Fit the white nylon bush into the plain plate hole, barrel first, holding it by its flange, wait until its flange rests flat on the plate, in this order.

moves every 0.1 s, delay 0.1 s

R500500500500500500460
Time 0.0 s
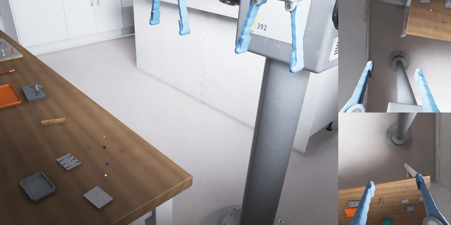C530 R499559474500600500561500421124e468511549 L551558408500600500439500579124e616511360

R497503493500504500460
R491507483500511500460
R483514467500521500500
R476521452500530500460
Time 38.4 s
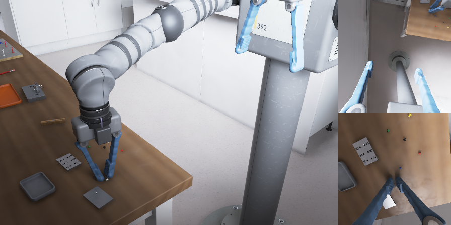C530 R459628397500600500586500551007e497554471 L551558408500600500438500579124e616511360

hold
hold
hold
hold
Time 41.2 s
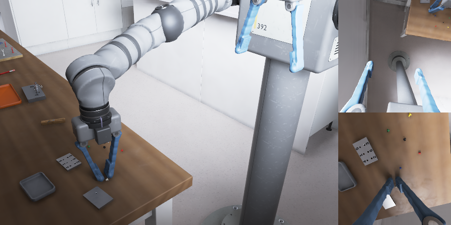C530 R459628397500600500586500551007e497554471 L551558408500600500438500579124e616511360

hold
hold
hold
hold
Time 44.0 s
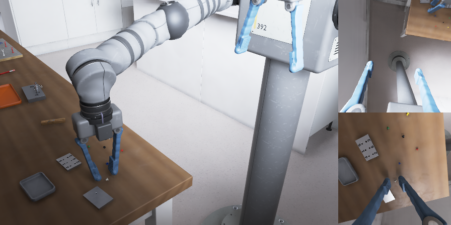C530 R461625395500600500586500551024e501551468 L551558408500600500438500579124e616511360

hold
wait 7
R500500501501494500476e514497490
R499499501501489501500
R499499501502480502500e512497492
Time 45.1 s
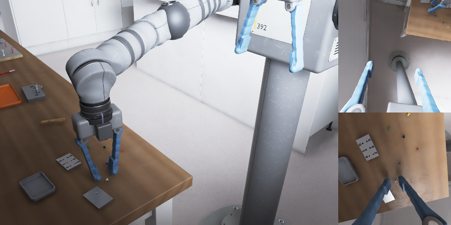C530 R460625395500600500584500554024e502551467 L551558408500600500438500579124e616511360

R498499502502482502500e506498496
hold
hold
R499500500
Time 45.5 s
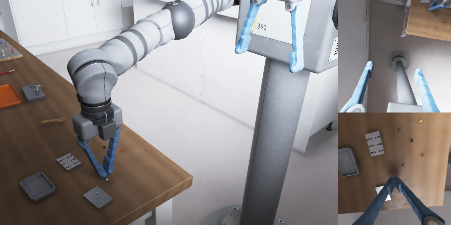C530 R460624395498600502573500568000e505550465 L551558408500600500438500579124e616511360

hold
hold
hold
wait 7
R501500502501494501500e485503510
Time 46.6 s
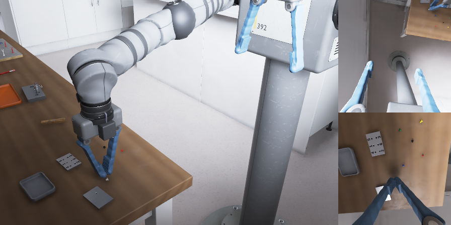C530 R460624395498600502573500568000e505550465 L551558408500600500438500579124e616511360

R502500503501488501500
R501501506502478502500
R500502505502471503500
R497502502503466504500
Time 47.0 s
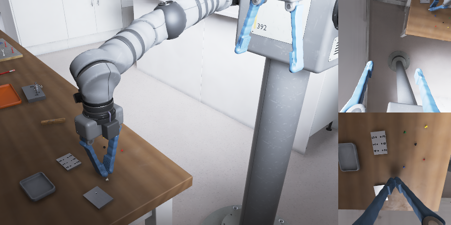C530 R460624396496600503562500579000e499551469 L551558408500600500439500579124e616511360

R494502498502465504500
R492502494502465504500
R491502492501465504500
R492501493501469504500
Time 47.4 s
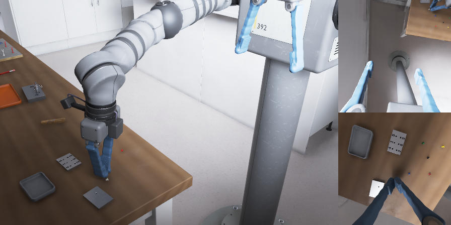C530 R458625396490599503526500597000e497551471 L551558408500600500438500579124e616511360

R493501494500474504500
R495501496500481503500
R496501496500486502500
R498504497500492501500
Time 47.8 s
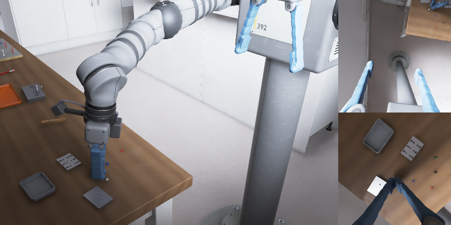C530 R456625394485599500497500600000e496552471 L551558408500600500439500579124e616511360

R499506498
R500508500
R501507500
R504504500
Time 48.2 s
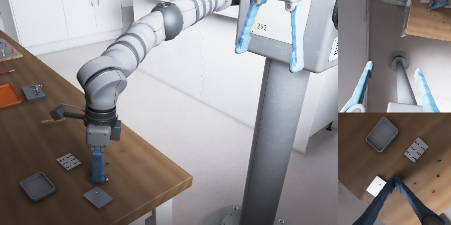C530 R456627393485599499492500600000e497552471 L551558408500600500438500579124e616511360

R507502501
R510501501
R512500502
R513500502
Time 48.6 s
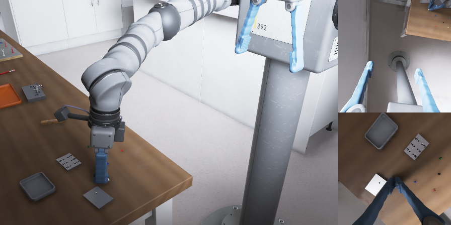C530 R458628394484599499492500600000e495553473 L551558408500600500439500579124e616511360

R513500502
R512501501
R512501501
R512501501
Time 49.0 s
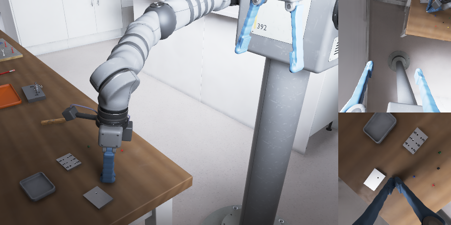C530 R462628394484599499492500600000e492553475 L551558408500600500438500579124e616511360

R512500501
R512500501
R512500501
R509500501
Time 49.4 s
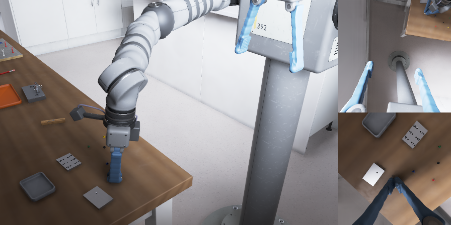C530 R466628394484599499492500600000e491553477 L551558408500600500438500579124e616511360

hold
R500498500
R498495500
R498493500
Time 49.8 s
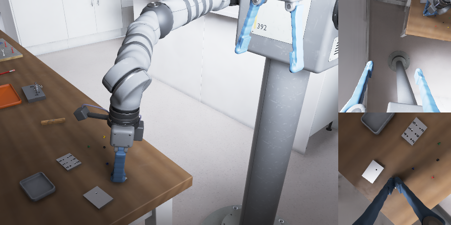C530 R468628395485599499492500600000e490553477 L551558408500600500438500579124e616511360

R500492500500500500524
R503493500500500497500
R506494500500500494500
R509495500501500491500
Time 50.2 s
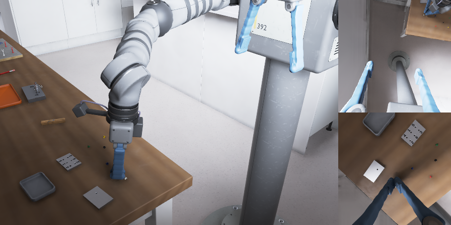C530 R468625395487599499492500600003e490552477 L551558408500600500438500579124e616511360

R511496501501500489500
R510497501501500490500
R507498501501500492500
hold
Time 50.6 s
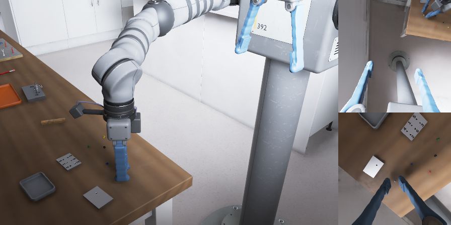C530 R471624395497600500492500600024e491551476 L551558408500600500438500579124e616511360

R502499500500500498500
hold
R500500500
hold
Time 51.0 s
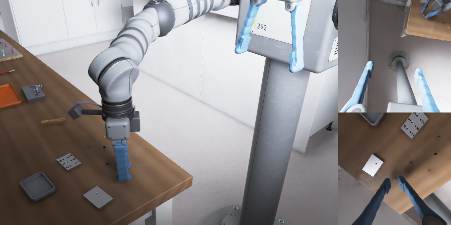C530 R472624395500600500492500600024e492551476 L551558408500600500439500579124e616511360

hold
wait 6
R500500500500493500500
R500500500500485500500
R500500500500473500500
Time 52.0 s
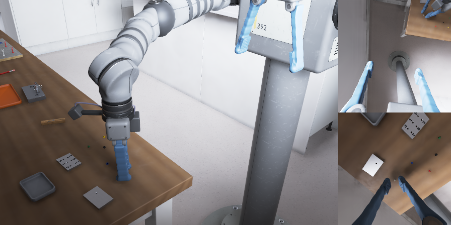C530 R472624395500600500488500599024e491551476 L551558408500600500438500579124e616511360

R501500500500464500500
R501500500500459500500
R501500500500457500500
R500500500500457500500
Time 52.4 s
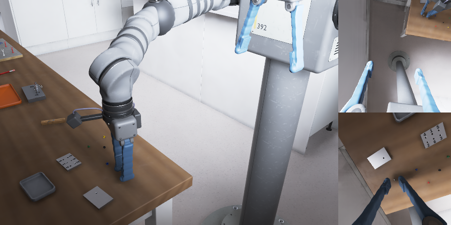C530 R472624395500600500451500587024e491550476 L551558408500600500438500579124e616511360

R500500500500456500500
R500500500500456500500
R500500500500456500500
R500500501500456500500
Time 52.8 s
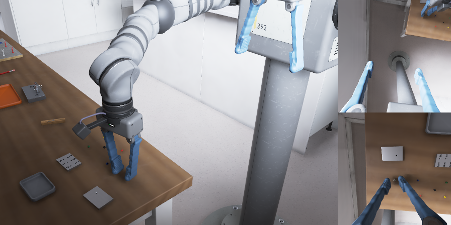C530 R472624395500600500415500552024e491549476 L551558408500600500438500579124e616511360

R500500500500456500500
R500500500500456500500e499501501
R500500500500456500500
R501500500500456500500
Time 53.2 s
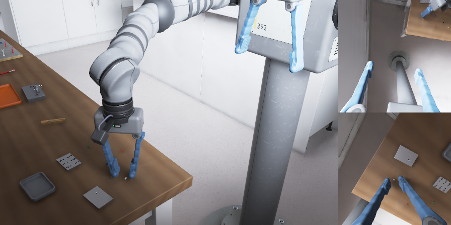C530 R472624395500600500400500504024e491548476 L551558408500600500438500579124e616511360

R500501501500456500500
R500500500500456500500
R500500501500457500500
R500500500500457500500
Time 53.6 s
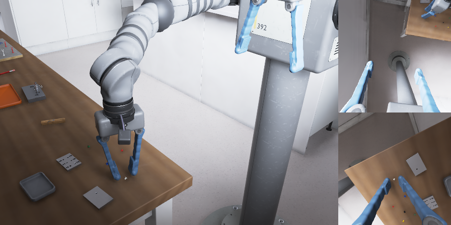C530 R472624395500600500411500455024e491548476 L551558408500600500438500579124e616511360

R500500500500456500500
R500500500500456500500
R500500500500456500500
R501500501501456500500
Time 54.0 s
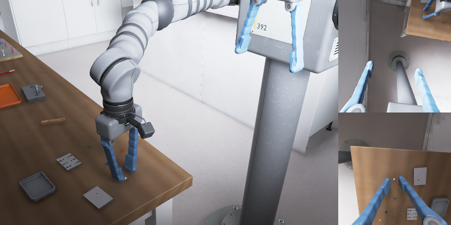C530 R472624395500600500449499414024e491546476 L551558408500600500438500579124e616511360

R500500500501456500500
R501500500500456500500
R500500500500456499500
R500500500500456500500
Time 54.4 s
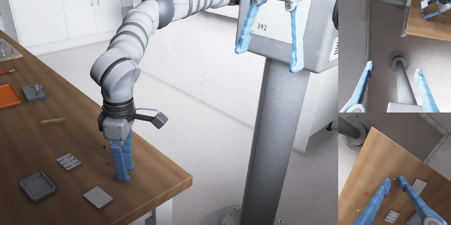C530 R472624395500600500491500400024e491546475 L551558408500600500438500579124e616511360

R500500500500457500500
R501500500500457500500
R500500501500457500500
R500500500500461500500
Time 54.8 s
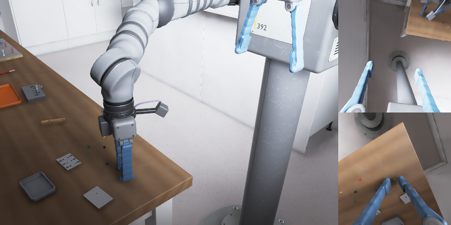C530 R473624395500600500540500409024e491545476 L551558408500600500438500579124e616511360

R501501500500467500500
R503501500500475500500e504489496
R502501500500483500500e506478493
R499499501e506478494
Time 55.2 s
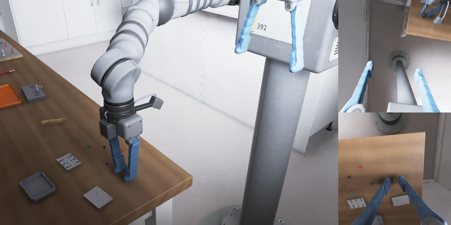C530 R473625395500600500571500430024e491544475 L551558408500600500438500579124e616511360

Re504486496
R498499501
hold
hold
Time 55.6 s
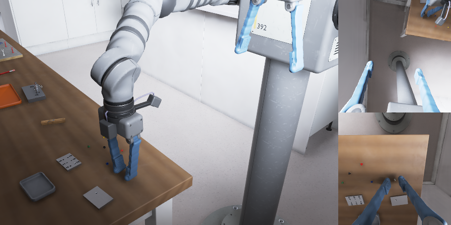C530 R473624395500600500574500433024e492538474 L551558408500600500439500579124e616511360

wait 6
R501504502
R502507503
R502509504
R502508503
R501508502
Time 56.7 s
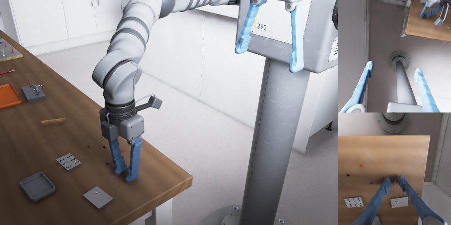C530 R473626396500600500574500433024e492539475 L551558408500600500438500579124e616511360

R500508500
R500507500
R500505500
hold
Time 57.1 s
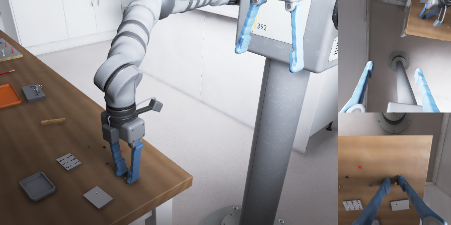C530 R473628397500600500574500433024e491540475 L551558408500600500438500579124e616511360

hold
R500505500500500500490
R500505500500500500490
R500505500500500500490
R500506500500500500490
R500505500500500500493
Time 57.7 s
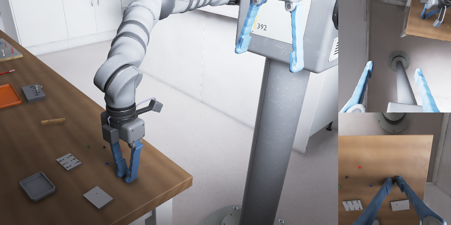C530 R473628397500600500574500433013e491540475 L551558408500600500438500579124e616511360

hold
hold
hold
hold
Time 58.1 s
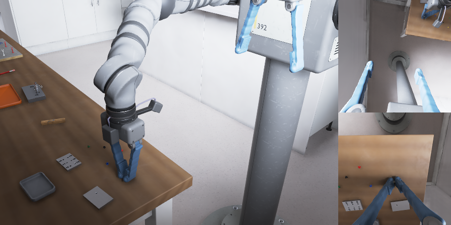C530 R473629397500600500574500433002e491540475 L551558408500600500438500579124e616511360

hold
R500503500500500500507
hold
hold
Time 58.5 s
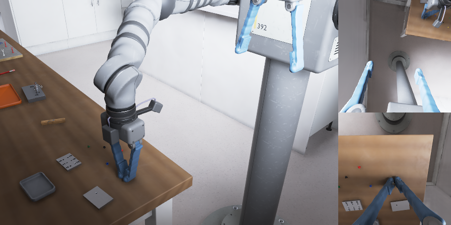C530 R473629397500600500574500433003e491540475 L551558408500600500438500579124e616511360

hold
hold
hold
hold
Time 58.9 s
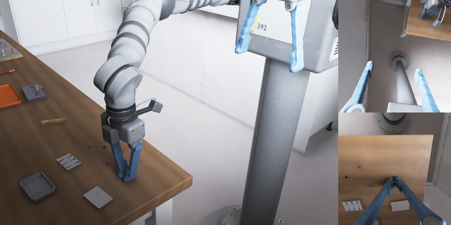C530 R473628397500600500574500433004e492540475 L551558408500600500439500579124e616511360

R500502500500500500508
R500500500500500500518
R499496498
R498492497
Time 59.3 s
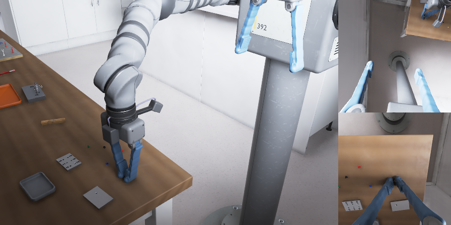C530 R474628396500600500574500433016e491540475 L551558408500600500438500579124e616511360

R496490497
R497489496
R499492497
hold
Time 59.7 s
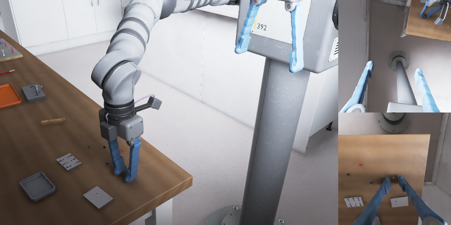C530 R473625395500600500574500433024e492539474 L551558408500600500439500579124e616511360

hold
hold
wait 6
R500500500500507500500
R500500501500515500500
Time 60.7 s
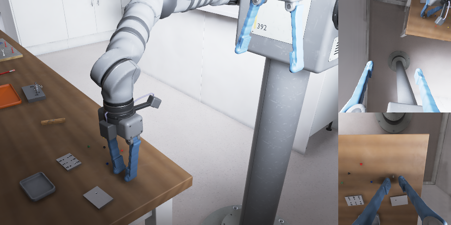C530 R472625395500600500574500433024e493539474 L551558408500600500438500579124e616511360

R501500502500526500500
R501500502500533500500
R501500502500538500500
R501500503500540500500
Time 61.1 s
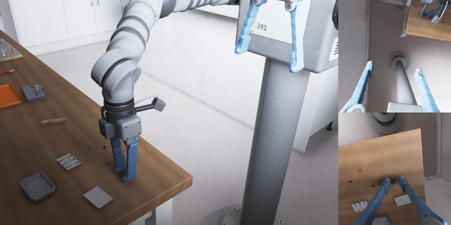C530 R473625396500600500556500417024e492538474 L551558408500600500438500579124e616511360

R501500503500541500500
R501500503500541500500
R501500502500541499500
R501500502500541499500
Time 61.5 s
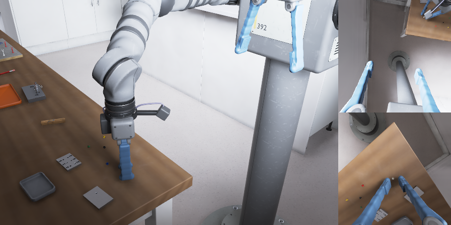C530 R473625396500600500513500401024e491538475 L551558408500600500438500579124e616511360

R501500503500541500500
R501500503500540500500
R501500502500536500500
R500500502500530500500
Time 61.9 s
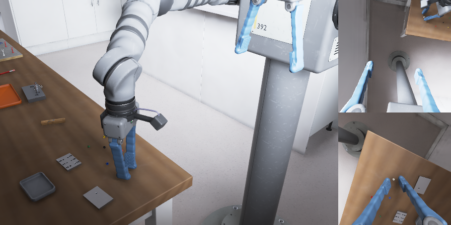C530 R473625397500600500461500408024e490537476 L551558408500600500438500579124e616511360

R500500501500523500500
R500500501500516500500
R500500500500509500500
hold
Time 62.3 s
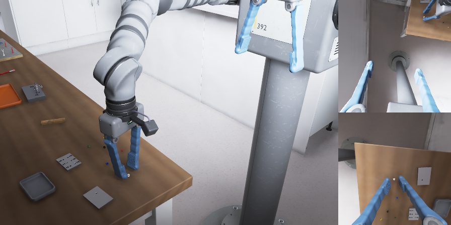C530 R473625398500600500440500420024e490537476 L551558408500600500438500579124e616511360

hold
hold
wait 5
R503500499500502500484
R506500497500504500500
